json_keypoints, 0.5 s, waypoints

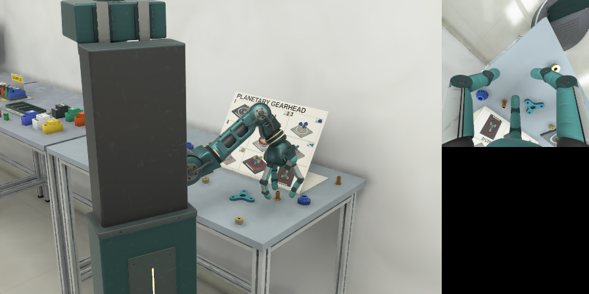R 1 -474 106, 0 0 -100, 77 64 0, 64, tips 0 -40 152, 35 20 153, -35 20 153. Base. Camera -1127 348 745, 82 -45 -34, -48 -88 1
{"arm": {"points": [0.9, -473.8, 225.7, -31.3, -500.7, 105.8, 32.7, -447.2, 105.6], "thumb": [0.0, -40.3, 152.3], "index": [34.6, 20.0, 152.6], "middle": [-34.6, 20.0, 152.6]}, "base": [0.0, 0.0, 0.000]}

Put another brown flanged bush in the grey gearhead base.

{"arm": {"points": [-1.4, -473.9, 225.8, -33.5, -501.0, 105.9, 30.8, -447.2, 105.8], "thumb": [0.0, -40.4, 152.3], "index": [35.0, 20.0, 152.7], "middle": [-35.0, 20.0, 152.7]}, "base": [-48.3, -3.6, 0.139]}
